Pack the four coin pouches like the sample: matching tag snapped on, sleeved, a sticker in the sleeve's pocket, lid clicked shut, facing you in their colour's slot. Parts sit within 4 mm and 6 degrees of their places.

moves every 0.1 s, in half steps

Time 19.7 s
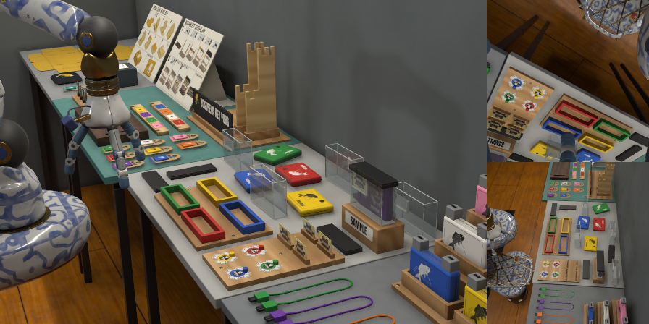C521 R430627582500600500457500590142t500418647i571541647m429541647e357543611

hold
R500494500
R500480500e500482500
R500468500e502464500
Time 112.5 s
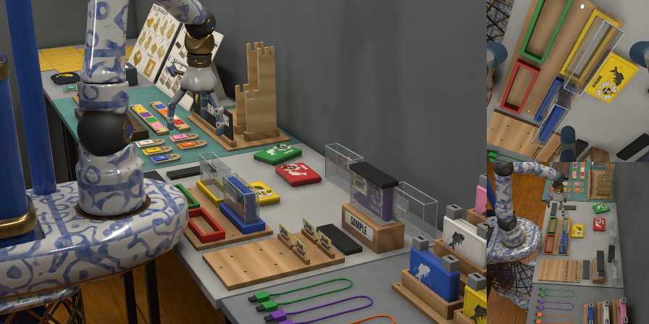C521 R463642694492600504593506535119t500434647i558534647m441535647e429537634

Rt500499500i497498500m502499499
Rt500499500m502499499
Rt500502500
Rt500501500i498499500m502498500
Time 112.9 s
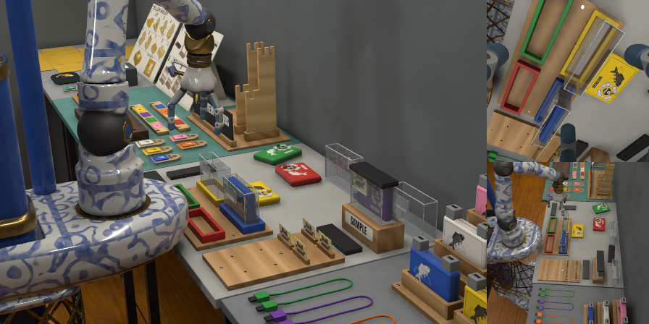C521 R463642694492600504593506535113t500434647i556532647m445532646e430537634

R502498500500498500500t500502500i496498500m504498500
R504488501500494498500t500496501i502501501m498501501
R506476501500486498500t500486499i513508499m487507499
R514478502503468494500t500482498i521512497m479512497
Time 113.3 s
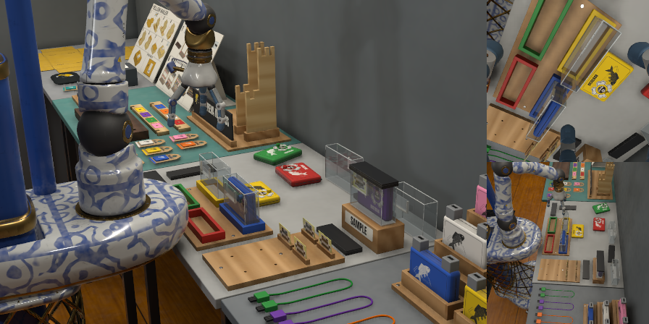C521 R464638694493600504590505544129t500425647i562536647m438536647e429537633

R524486504505452493500t500483496i518510496m482510496
R528492505504442491500
R530496505504436489500
R532500506504432489500
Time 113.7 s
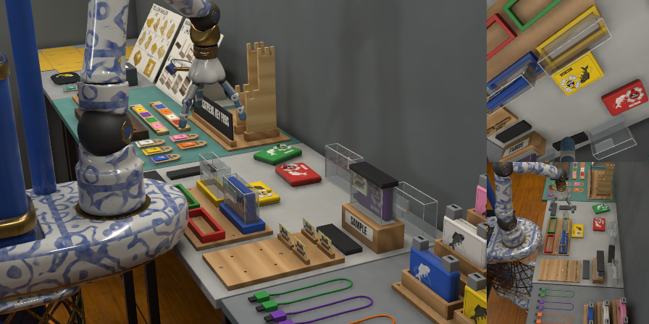C521 R471637696499600505561497579142t500412643i576543644m424543643e430537633

R532504506502432486500
R531506508500432486500
R532508506500432488500
R532510506498432487500
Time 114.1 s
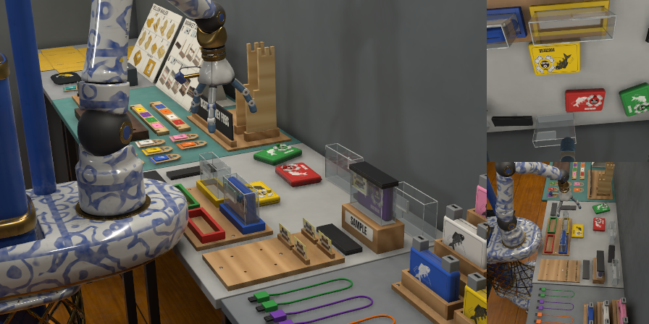C521 R478639697505600507512493599142t500412643i576544644m424544643e432538635

R532510506499432486500
R530514505497432485500
R530516505497432485500
R532516506495434485500
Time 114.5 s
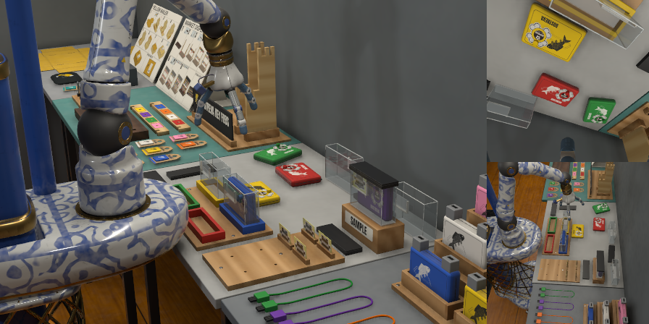C521 R484641698511599508466496594142t500412643i576544644m424544643e434539637

R530518505493434484500
R530522505492434486500
R532524506492432486500
R532526506491432484500e513508519
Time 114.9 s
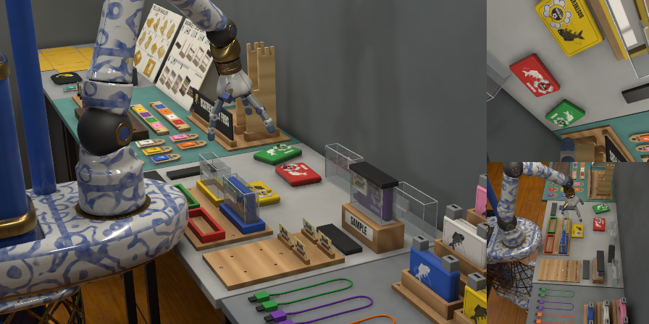C521 R493647700518598510420509559142t500412643i576544644m424544643e438540640

R530528505489434482500
R530534505487434483500
R532538506487436483500
R532546506487436483500
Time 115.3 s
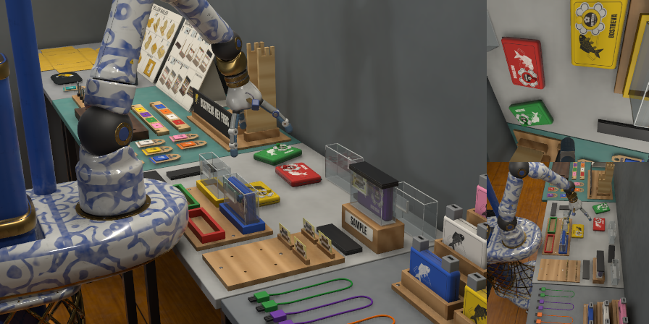C521 R499654701525596511404523517142t500412643i576544644m424544643e443543645

R530556505485436483500
R528572505487440483500
R524586504488448486500
R516576503492466490500
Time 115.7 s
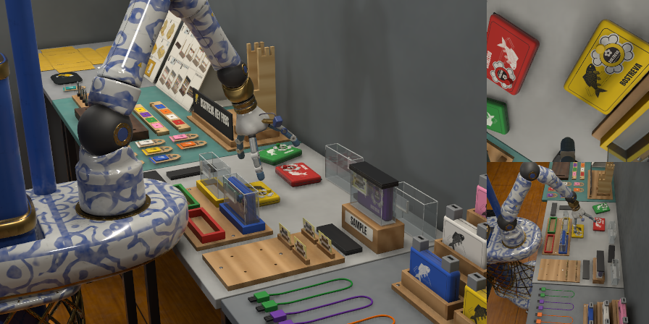C521 R505670702530594513410533470142t500412643i576544644m424544643e451550653

R506556501497486495500
R502530498498496498500
hold
hold
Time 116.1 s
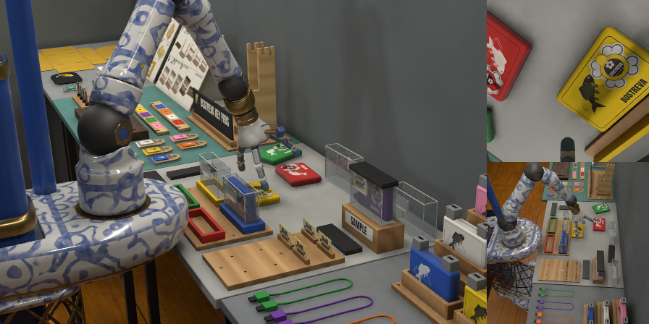C521 R506677702531594513413534463142t500412643i576544644m424544643e453554658

hold
R500500500
R500506498
R500518498
R500526498
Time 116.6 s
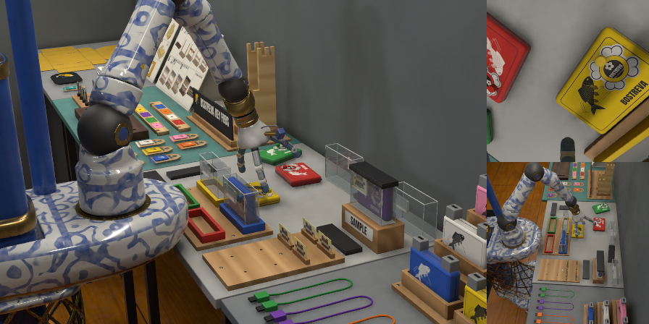C521 R506679702532594513413534464142t500412643i576544644m424544643e453555659

R500528498
R500526498
R500522500
R500516500
